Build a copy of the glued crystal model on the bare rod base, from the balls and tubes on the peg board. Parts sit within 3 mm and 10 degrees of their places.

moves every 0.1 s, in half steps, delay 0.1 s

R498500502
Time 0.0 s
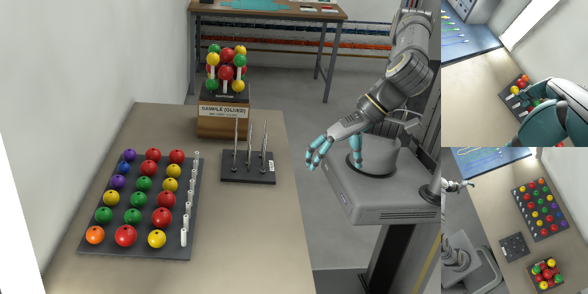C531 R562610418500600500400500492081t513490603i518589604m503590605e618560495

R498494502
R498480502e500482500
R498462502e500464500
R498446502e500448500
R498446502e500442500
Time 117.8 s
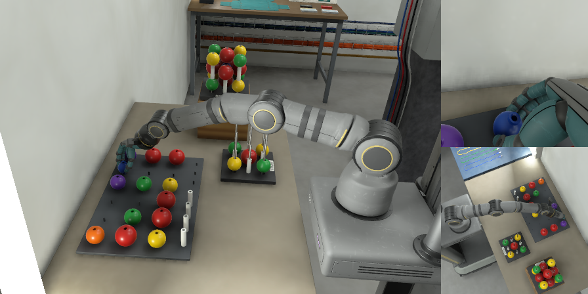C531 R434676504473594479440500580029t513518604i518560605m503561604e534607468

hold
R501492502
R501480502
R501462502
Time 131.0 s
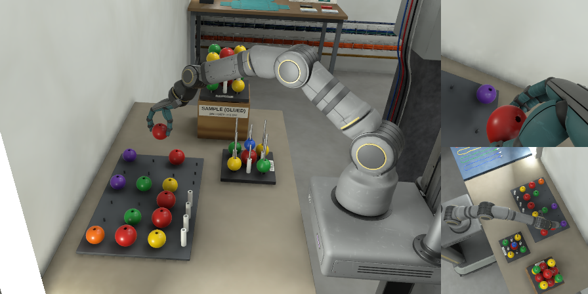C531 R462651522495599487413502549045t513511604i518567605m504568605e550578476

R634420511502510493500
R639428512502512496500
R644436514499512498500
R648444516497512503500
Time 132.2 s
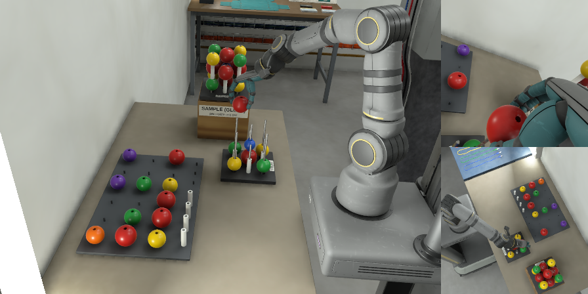C531 R523631529489599487421500561045t513511604i518567605m504568605e586552460

R530518509
R514510504
hold
R500502500
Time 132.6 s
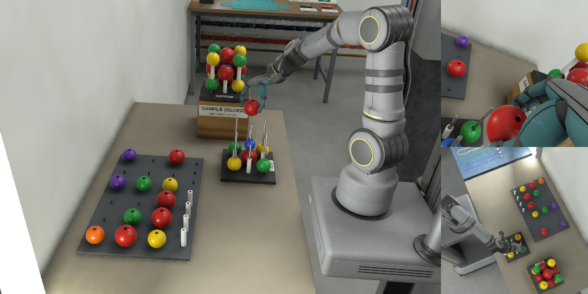C531 R530634531489599487421500561045t513511604i518567605m504568605e588552460

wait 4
R497500500
hold
hold
R497510500
R499520498
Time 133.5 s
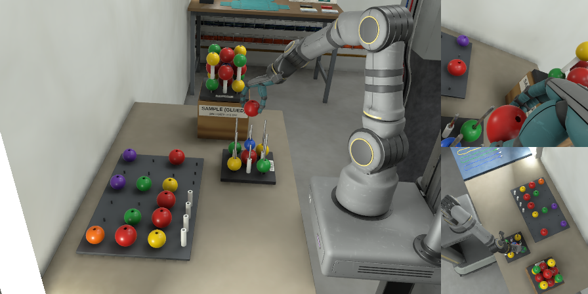C531 R530634531489599487421500561045t513511604i518567605m504568605e588552461

R499540498
R499554498
R500562500
R500562500t502517498m499495500
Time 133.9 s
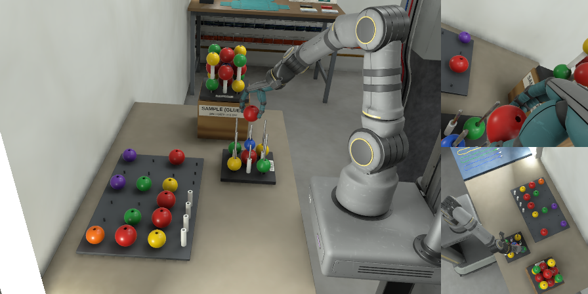C531 R530640530489599486421500561045t513511604i518567605m504568605e587553462

R500552500
R498542501
R497538500
R500542500
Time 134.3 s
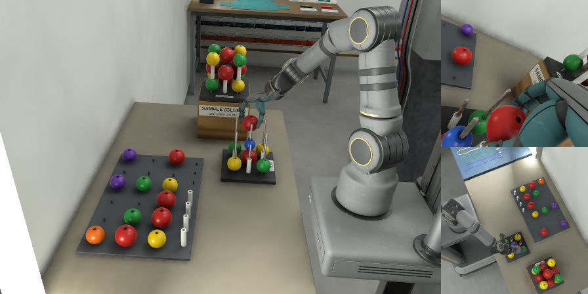C531 R530648530489599486421500561045t514510605i517567605m502568605e585554467

R500554500
R500562500
R497556500
R497544500
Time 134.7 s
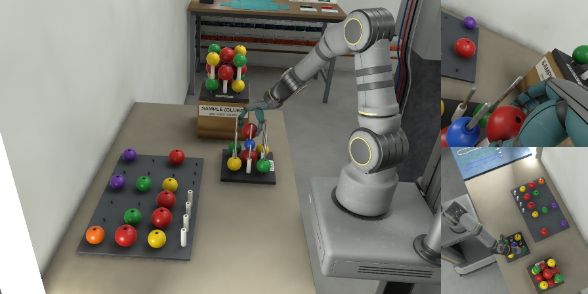C531 R530656530490599486421500561045t514510605i517567605m502568605e583556471

R497526500
hold
Rt500517498i500489499
hold
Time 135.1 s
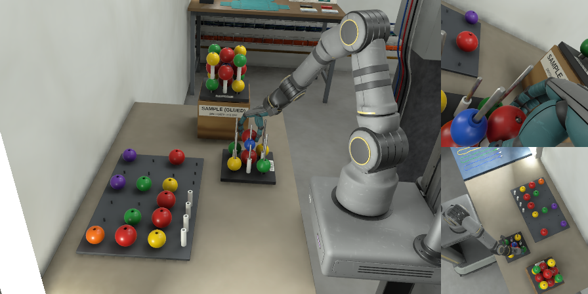C531 R530660530489599487421500561045t514510605i517567605m502568605e582558474

hold
R498498501t500513498i500492499m501497499
R498496501t500505500i500497500m500499500
R498492501t501500500i500501500m500501500
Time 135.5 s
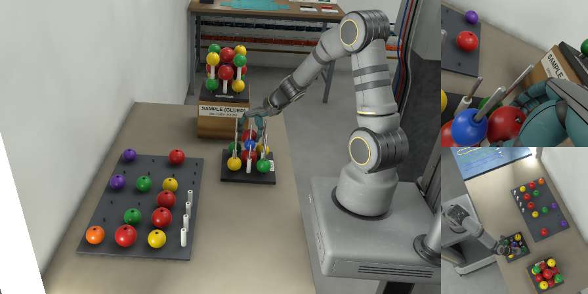C531 R530660530489599487421500561045t513510605i518567605m503568605e582558475

R500490500t501499500i500502500
R500482500t500499500i500502500m500502500
R500472500t500498500i500502500m500503500
R500448500t500496500i500505500m500505500
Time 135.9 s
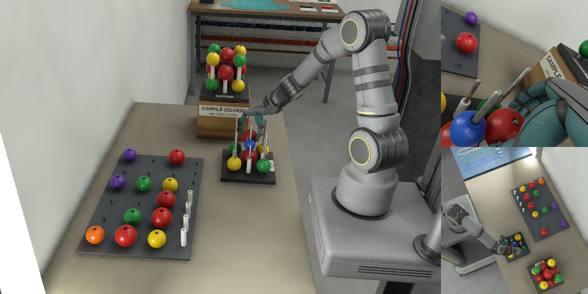C531 R530658530489599486421500561049t514508605i518569605m502570605e582558474

R497422500
R497402500t499498500m501502500
R496392498t499497500i500503500m501503500
R481404487497500500500
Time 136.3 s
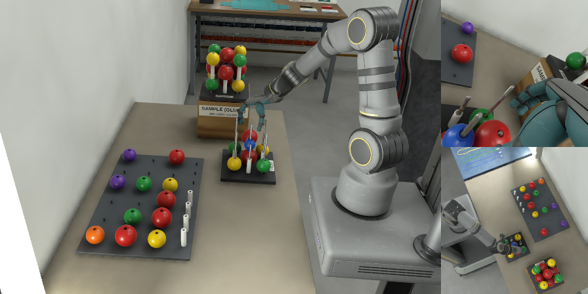C531 R530647530489599487421500561057t513504605i518574605m503574605e584555468

R461422475496500498500
R434446451492500496500
R409462430491498495500
R394476409489498493500
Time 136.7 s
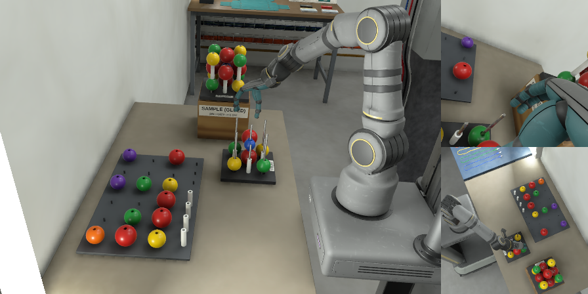C531 R525636526490598484421502561061t513502605i518575606m503576605e586552461

R388488398489498493500
R387498388489498493500
R387506385491498492500
R389512381491496489500
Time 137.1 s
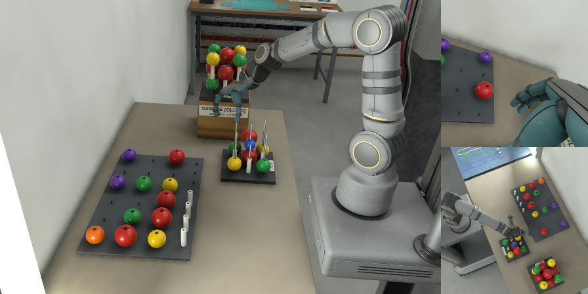C531 R509634511494598479420508560061t513502605i518575606m503576605e584552458

R392516379493496488500
R394520378494498487500
R397524375496498485500
R398528374500498484500
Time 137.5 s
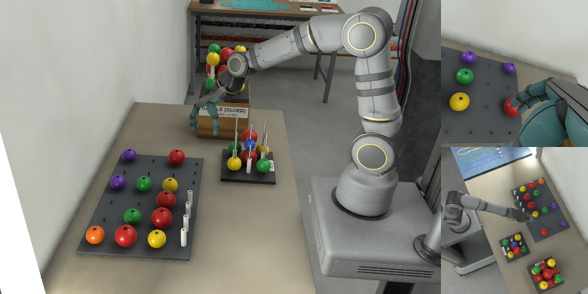C531 R493636494501597475420516558061t513502605i518575606m503576605e578553457

R401532374502498483500
R401536374503498482500
R404538374503500482500
R406542373505500481500
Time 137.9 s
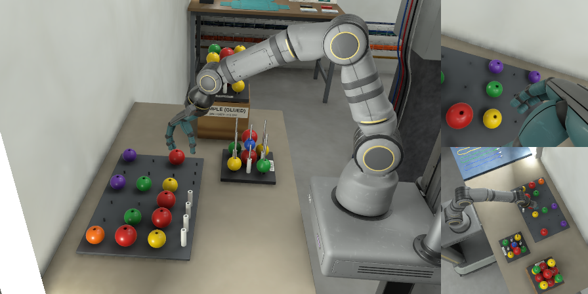C531 R478641475510596476421523557061t513502605i518576606m503576605e567557455

R408544373506500482500
R410548372507500484500
R413552372507498484500
R416556373505500488500
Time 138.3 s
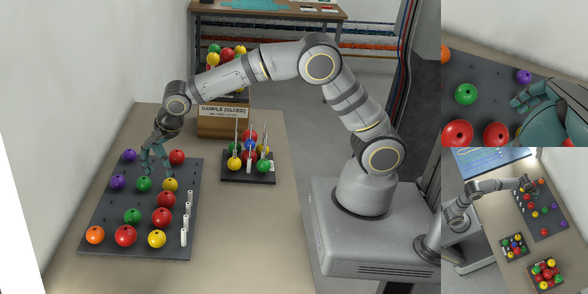C531 R465648456520596478424529558061t513502605i518576606m503576605e552566449

R419560377
R430562390503500497500
R441560406
R458552433
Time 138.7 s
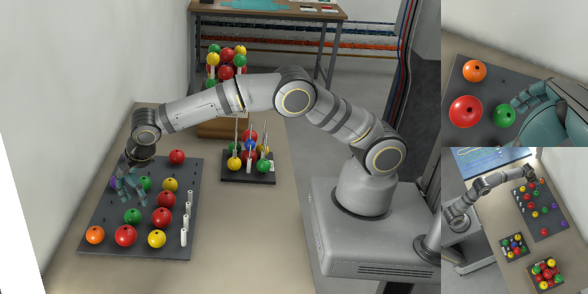C531 R453656438525595481425531559061t513502605i518576606m503576605e540581441

R474542456
R487526477
hold
hold
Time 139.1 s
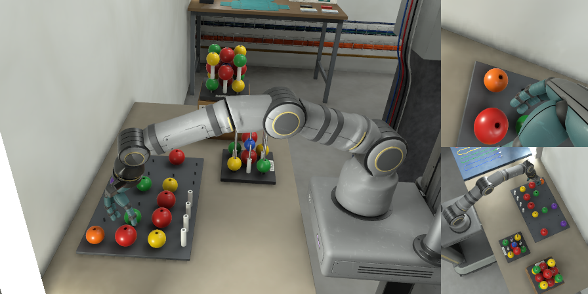C531 R449663431524595481425531559061t513502605i518576606m503576605e535591437

hold
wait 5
R503498503
hold
hold
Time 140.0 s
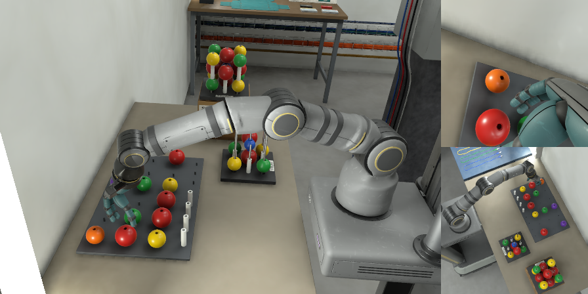C531 R449663431524595481425530558061t513502605i518576606m503576605e535592436

hold
hold
R498506501
R498516501
R498534501
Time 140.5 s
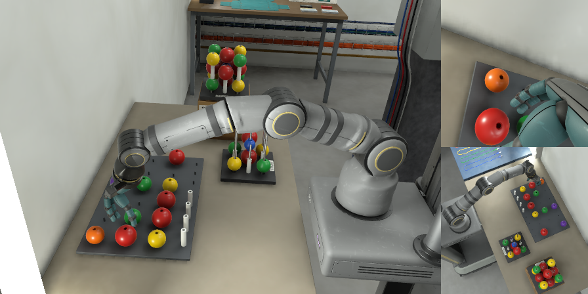C531 R449663431524595481425530558061t513502605i518576606m503576605e535591436

R498550501
R498556501
R498554501t500501500i500498500m500497500
R498542501t500504500i500496500m500495500
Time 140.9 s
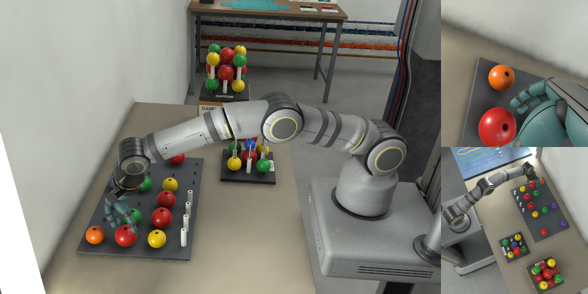C531 R449669431524595481425531559061t513502605i518576606m503576605e534595436

R500530503
R501518502t500504500
Rt500501500
Rt500506500i500495500m500497500
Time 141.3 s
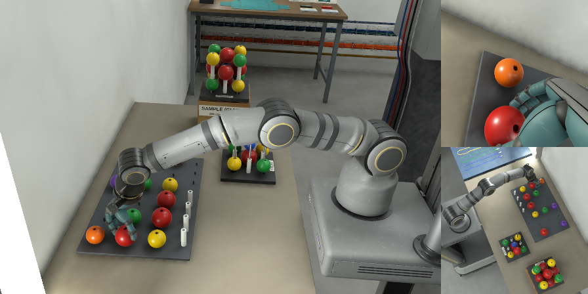C531 R449675431524595481425531558053t513506605i518572605m503571605e533598436

Rt500503500i500497500
Rt500504500i500495500m500495500
Rt500498500i500501500m500495500
Rt500504500i500498500m500499500
Rt500511499i499494499m500498499
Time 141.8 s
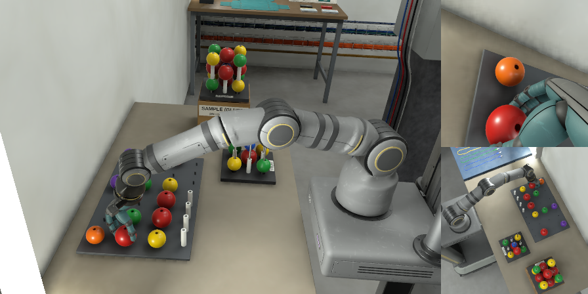C531 R449675431524595481425530558048t513507605i518569606m503568606e533598436

Rt501519498i499489499m500496499
Rt501517498
Rt501517498i500488499m500493499
hold
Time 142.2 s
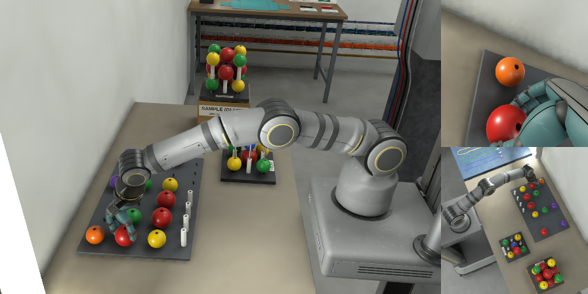C531 R449675431524595481425530558046t513510605i518568605m503568605e533598436

hold
R500490503
R500480503
R498464501
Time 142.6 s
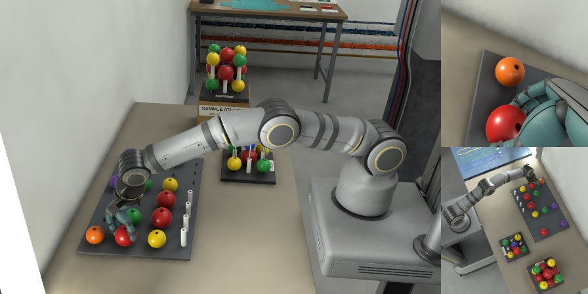C531 R449675431524595481425530558045t513510605i518567606m503568605e533598436

R500450500
R501430502
R504414505
R515408519
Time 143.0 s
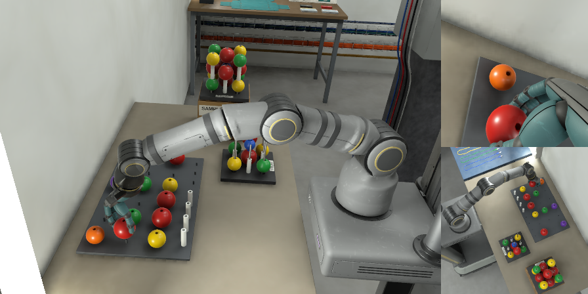C531 R448667431524595481425530558045t513510605i518567606m503568606e534595436

R529408538
R547412563
R563414583
R575418597
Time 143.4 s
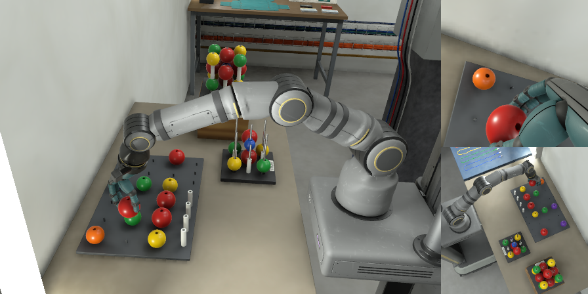C531 R452654437524595481425530559045t513510605i518567606m503568606e538585438

R582424606502500499500
R586432611
R589438614
R590444615
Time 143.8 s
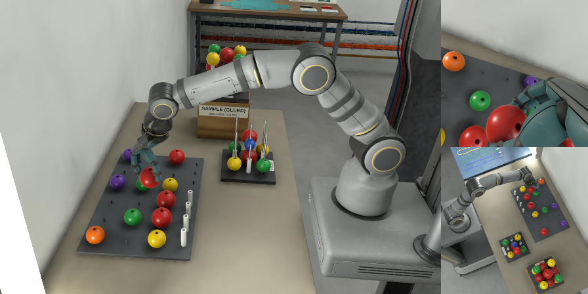C531 R464643452523595482425530559045t513510605i518567606m503568606e548570444

R591450617
R591456617
R592460618
R594466620
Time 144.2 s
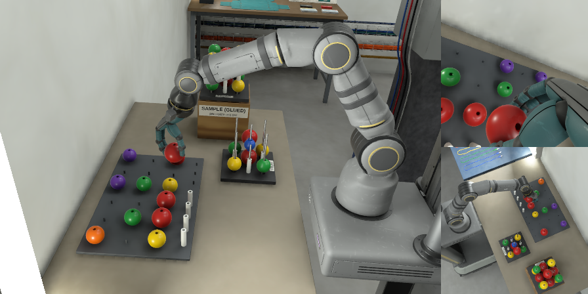C531 R478636469524595482425530559045t513510605i518567606m503568606e560560450

R594470620
R594476620
R595482621
R595488621
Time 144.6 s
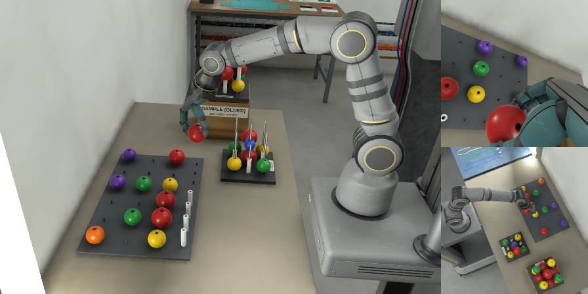C531 R491631486524595482425530559045t513510605i518567606m503568606e570556453

R595494621
R596500620499500498500
R594506617
R585514606
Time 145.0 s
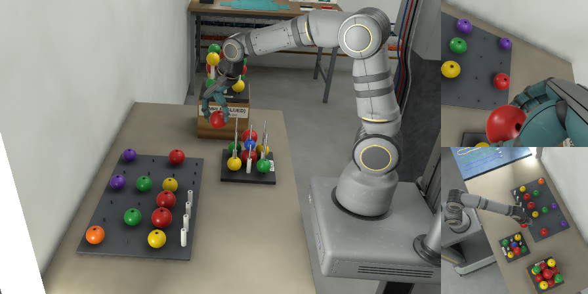C531 R505630504524595482425530559045t513510605i518567606m503568606e576554456

R574518592
R553520568
R537520548
hold
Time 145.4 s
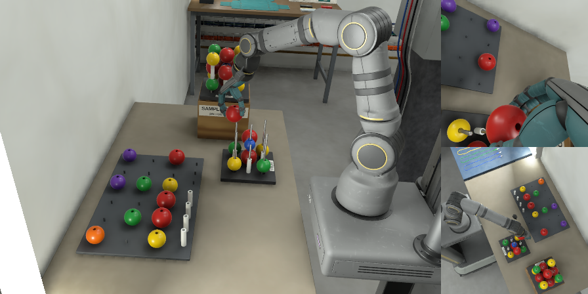C531 R516633518524595481425531558045t513510605i518567606m503568606e577554460

R510508512
hold
hold
hold
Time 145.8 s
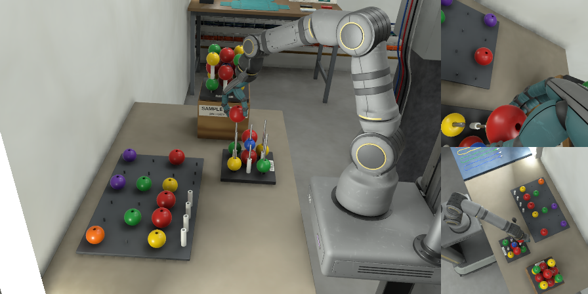C531 R518634520524595481425531558045t513510605i518567606m503568606e577554461

hold
Rt500517497i499489498m501493498
hold
R497500500
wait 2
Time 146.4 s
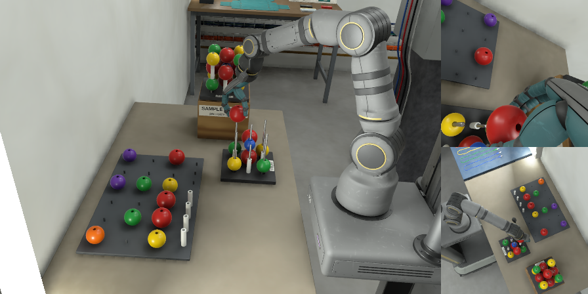C531 R518634520524595481425531559045t512509604i518567605m503567605e577554461

R499510498
R499522498
R499542498
R497556500
R497564500
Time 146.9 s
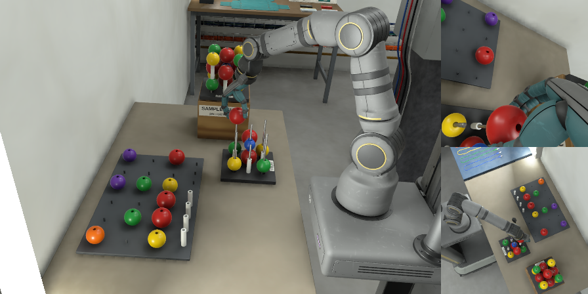C531 R518637520524595481425531558045t512509604i518567605m503567605e576555461

R498562501
R500552500
R500542500
R500540500
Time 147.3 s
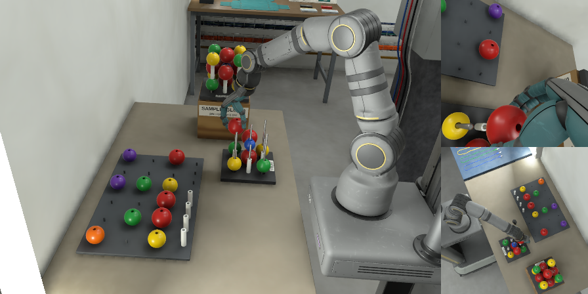C531 R518646520525595481425531558045t512509604i518567605m503567605e573556464

R500542500
R500554500
R500560500
R500556500
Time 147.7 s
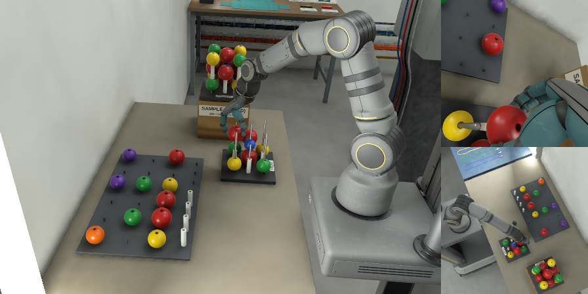C531 R518652520525595481425531558045t512509604i518567605m503567605e571558466

R500544500
R499528498t502518498m501494499
hold
hold
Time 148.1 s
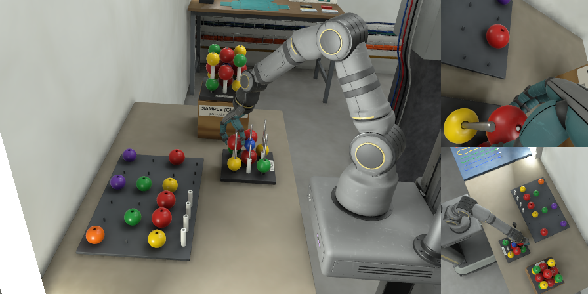C531 R518660520524595481425531558045t512509604i518567605m504567605e568560468

hold
hold
R498498501t502514498i499493499m500496499
R498496501t501505500i500497500m500499500
R498492501t500499500i500501500m500501500
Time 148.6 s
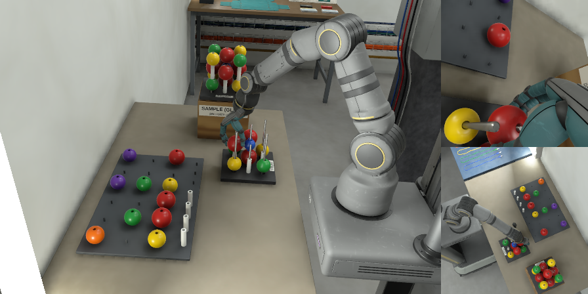C531 R518661520524595481425531558045t512509604i518567605m504567605e568560468

R498490501t500499500i500501500m500501500
R500482500t500498500i500502500m500502500
R500472500t500498500i500502500m500502500
R500448500t500496500i500505500m500504500
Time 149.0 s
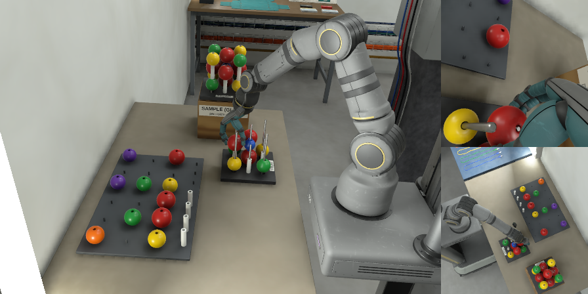C531 R518660520524595481425531558050t512507604i518569605m504569605e569560468

R500422500t500498500m500504500
R498398501
R496384501
R487390500500496503500t501501500
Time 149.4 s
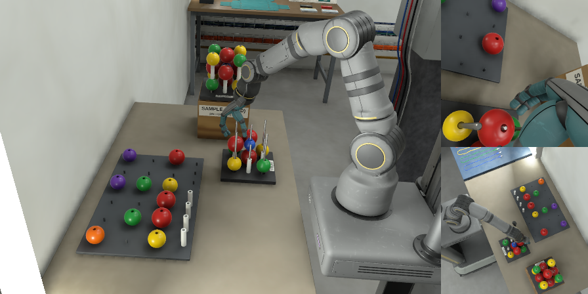C531 R518650520524595481425530558056t512504604i518573605m503573605e572557465

R472408500501490504500t501498500i500503500m500503500
R448440499503480510500
R422472500506470516500i500502500
R403502499505462522500
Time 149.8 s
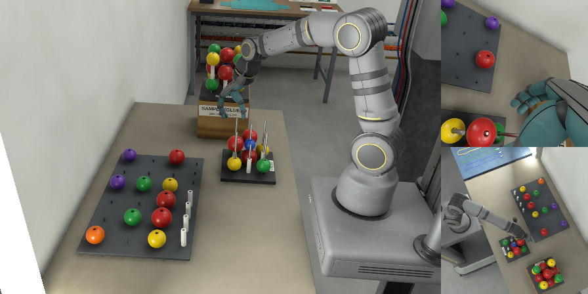C531 R515636520523596483422529556060t513503604i518576605m503575605e575555462

R396524500506458523500
R398540499506454523500
R402552501506452523500
R406562499506450523500
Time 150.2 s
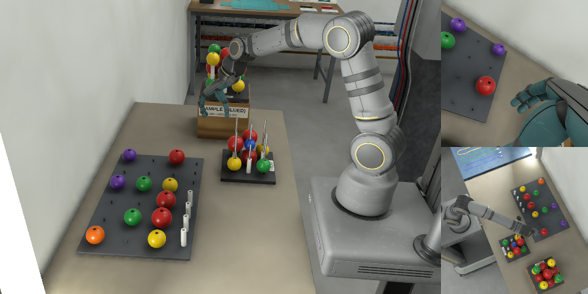C531 R500637520516598490410519539061t513502604i518576605m503576605e570558466

R408568498505450522500
R411576498505450519500
R411582498504450517500
R418586498504454515500
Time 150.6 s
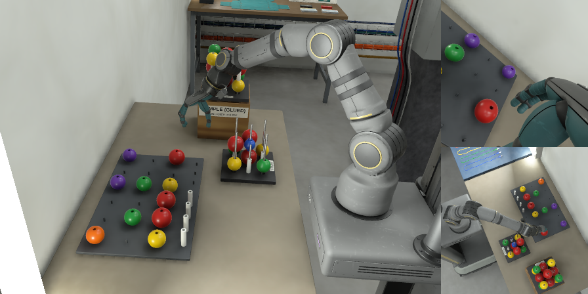C531 R486646520507600495402508515061t513502604i518576605m503576605e564566475

R428584500506458513500
R446572498505470509500
R466556500504480507500
R482534500503488503500
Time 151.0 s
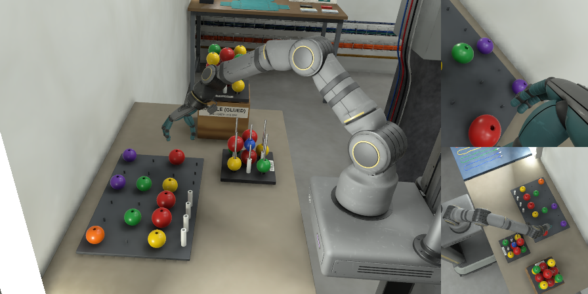C531 R475658520502600499400502493061t513502604i518576605m503576605e557578484

hold
hold
R499502498
hold
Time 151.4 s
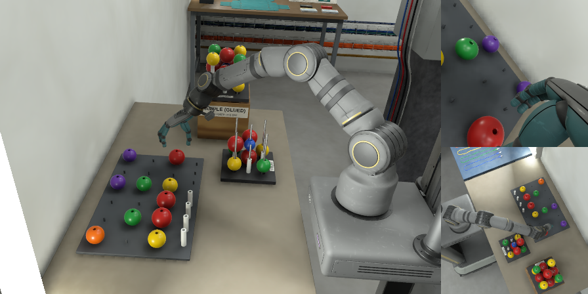C531 R473663520501600500401501488061t513502604i518576605m503576605e556581486

hold
R500508500
R500518500
R500536500
R499550498
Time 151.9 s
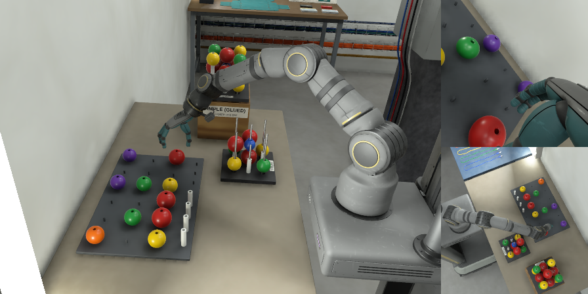C531 R473664520501600500401501488061t513502604i518576605m503576605e555582486

R500556500
R500554500t500503500i500497500m500497500
R502542499i500498500m500499500
R500532500t500508500i500495500m500497500
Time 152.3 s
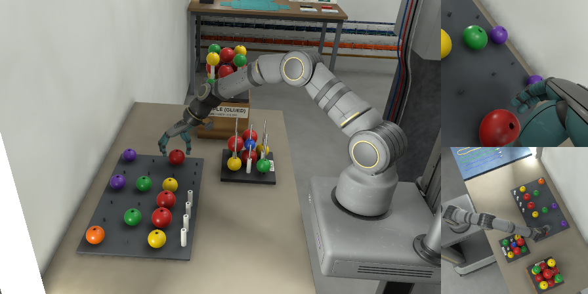C531 R473672520501600500401501488059t513504604i518575605m503575605e554586488

Rt500503500i500497500m500496500
R500510500t500506500i500496500m500497500
Rt500499500i500499500m500498500
Rt499500500i500497500m500498500
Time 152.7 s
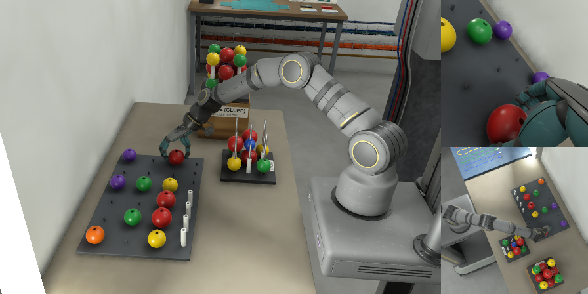C531 R473675520501600500401501488050t513509604i518571605m503572605e554588489

Rt500499500i500495500m500495500
Rm500495500
Ri500501500m500495500
Ri500502500m500498500
Rt500507500i500496500
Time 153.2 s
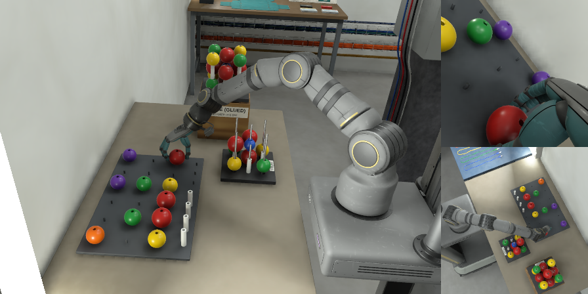C531 R473675520501600500401501488048t513506604i518568605m504567605e554588489

Rt500514499i500491499m500497499
Rt501519498i499488498m500495498
Rt501517498
Rt501518498i499489499m500493499
